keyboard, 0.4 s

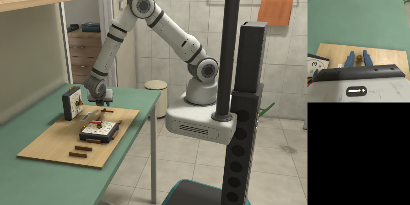R -245 577 1341, 3 71 70, 100 0 -4, 27. Camera 626, 0 39 92, 100 1 0

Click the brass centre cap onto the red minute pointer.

> a1 f9
